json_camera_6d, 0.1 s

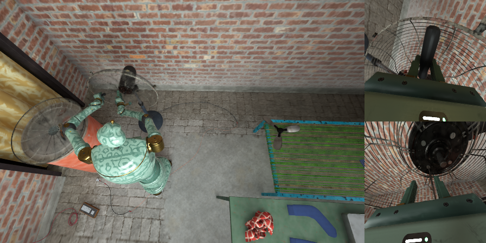R -615 -278 1560, -26 -89 37, 5 36 93, 44. L -803 -265 1587, -17 -58 79, -14 -78 -61, 26. Base. Camera 2359, -4 -40 -91
{"right": {"position": [-0.615, -0.278, 1.560], "rotation": [0.964, -0.263, 0.047, 0.054, 0.365, 0.930], "gripper": 0.044}, "left": {"position": [-0.803, -0.265, 1.587], "rotation": [-0.975, 0.216, -0.052, -0.141, -0.783, -0.606], "gripper": 0.026}, "base": [0.000, 0.000, 0.000]}

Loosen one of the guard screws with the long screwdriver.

{"right": {"position": [-0.615, -0.277, 1.560], "rotation": [0.964, -0.263, 0.047, 0.054, 0.364, 0.930], "gripper": 0.044}, "left": {"position": [-0.805, -0.269, 1.588], "rotation": [-0.975, 0.216, -0.053, -0.141, -0.783, -0.606], "gripper": 0.001}, "base": [0.000, 0.000, 0.000]}
